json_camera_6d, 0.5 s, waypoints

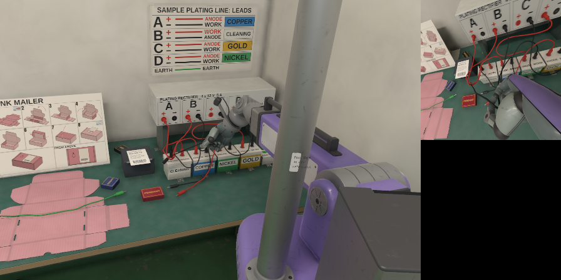R -36 33 1242, -71 70 -7, -5 6 100, 0, tips 17 41 104, 20 50 102, 7 33 70, -8 28 64, -17 31 56. Base. Camera 819, 5 -88 -47
{"arm": {"position": [-0.036, 0.033, 1.242], "rotation": [-0.704, -0.711, 0.006, -0.049, 0.057, 0.997], "gripper": 0.000, "thumb": [0.017, 0.041, 0.104], "index": [0.020, 0.050, 0.102], "middle": [0.007, 0.033, 0.070], "ring": [-0.008, 0.028, 0.064], "little": [-0.017, 0.031, 0.056]}, "base": [0.000, 0.000, 0.000]}

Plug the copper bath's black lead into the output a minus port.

{"arm": {"position": [-0.034, 0.038, 1.246], "rotation": [-0.799, -0.395, -0.453, -0.398, -0.218, 0.891], "gripper": 0.000, "thumb": [0.019, 0.050, 0.098], "index": [0.022, 0.043, 0.096], "middle": [0.007, 0.032, 0.070], "ring": [-0.008, 0.029, 0.063], "little": [-0.016, 0.031, 0.058]}, "base": [0.000, 0.000, 0.000]}
